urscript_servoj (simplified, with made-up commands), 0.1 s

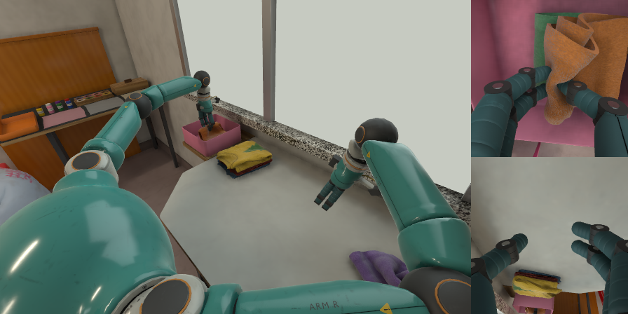R joints 119 75 -66 92 -71 84 41, 581 -180 128, 7 33 -94, -99 -9 -10, 49, tips 0 -33 145, 12 32 146, -12 33 146. L joints 123 77 -87 50 -82 92 -92, 634 506 84, 1 8 -100, -2 -100 -8, 5, tips 0 17 146, 12 -6 147, -12 -5 148. Torso joints 275. Base. Camera 105 -405 598, 50 66 -56, 77 -64 -8
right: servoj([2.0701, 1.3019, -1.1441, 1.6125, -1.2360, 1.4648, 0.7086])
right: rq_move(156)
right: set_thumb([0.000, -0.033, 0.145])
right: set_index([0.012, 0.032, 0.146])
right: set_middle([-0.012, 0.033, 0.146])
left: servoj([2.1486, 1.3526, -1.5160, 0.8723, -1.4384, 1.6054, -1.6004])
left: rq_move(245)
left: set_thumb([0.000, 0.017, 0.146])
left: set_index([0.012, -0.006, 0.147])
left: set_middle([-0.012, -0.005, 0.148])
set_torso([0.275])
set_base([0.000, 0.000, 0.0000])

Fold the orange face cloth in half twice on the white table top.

right: servoj([2.0702, 1.3022, -1.1441, 1.6133, -1.2361, 1.4645, 0.7091])
right: rq_move(155)
right: set_middle([-0.012, 0.033, 0.147])
left: servoj([2.1695, 1.3425, -1.4976, 0.8452, -1.4088, 1.6485, -1.5916])
left: rq_move(255)
left: set_thumb([0.000, 0.002, 0.140])
left: set_index([0.012, 0.006, 0.142])
left: set_middle([-0.012, 0.007, 0.142])
set_base([0.000, 0.000, 0.0001])
